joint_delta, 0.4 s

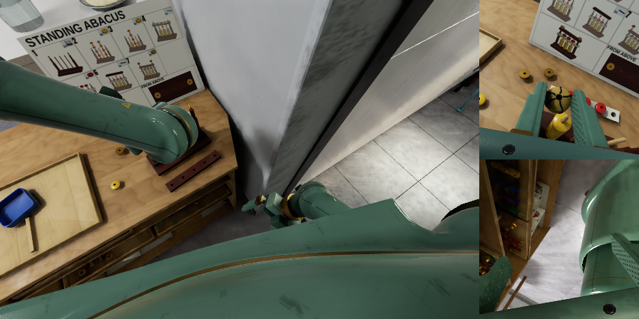R joints -15 29 -27 115 60 -69 85, 238 -107 676, 9 56 -82, -63 -61 -48, 110. L joints 103 15 -120 119 97 -136 16, 479 145 939, 67 47 -58, 58 -82 1, 28. Torso joints 308. Camera 139 -16 1324, 44 -11 -89, -25 -97 0

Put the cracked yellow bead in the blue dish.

R500501500503499499502500 L525602432541534500586494 T499
